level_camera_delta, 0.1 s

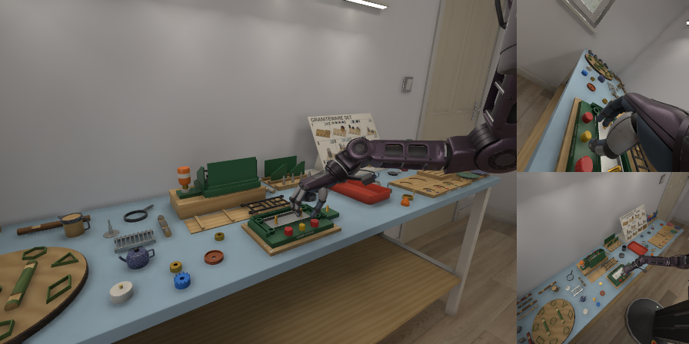R 117 285 578, -25 97 -4, -95 -25 -16, 28, tips 13 19 104, 20 59 105, 5 60 105, -8 34 56, -18 33 50. Base. Camera 355, 0 29 96, 100 1 0

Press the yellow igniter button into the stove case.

R494504498498490508501t500499500i500500500m500501500l500500500 B500500500
